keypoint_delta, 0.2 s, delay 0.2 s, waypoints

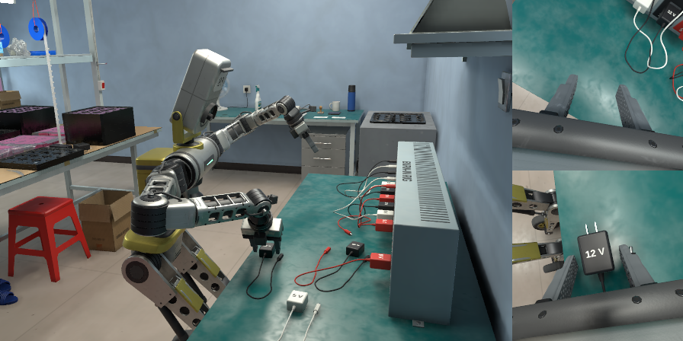R 16 579 1207, 12 86 49, 97 0 -24, 58. L 224 399 1754, 55 84 2, 3 0 -100, 54. Base. Camera 605, -1 27 96, 100 3 0

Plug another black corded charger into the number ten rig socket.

R500505503540501490462501509 L501500499499500500499500500 B501500501
